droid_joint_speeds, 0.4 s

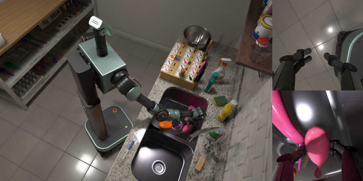R joints 29 37 47 28 -92 61, 451 -573 727, -18 0 -98, 8 -100 -2, 38, tips 0 -27 145, 12 27 146, -12 28 146. L joints -13 8 33 0 -16 90, 132 352 386, 7 13 -99, -2 -99 -14, 32, tips 0 25 145, 12 -24 147, -12 -23 146. Torso joints 687. Base. Camera -289 -797 2193, 34 43 -84, 82 -57 4

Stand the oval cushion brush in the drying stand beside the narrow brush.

[-0.05, 0.05, 0.17, 0.06, -0.12, 0.05, 0.82, 0.000, 0.000, 0.000, 0.000, 0.000, 0.000, 0.000, 0.000, 0.000, 0.00, 0.00, 0.00, 0.00, 0.00, 0.00, 0.74, 0.000, 0.000, 0.000, 0.000, 0.000, 0.000, 0.000, 0.000, 0.000, 0.000, 0.000, 0.000, 0.000]
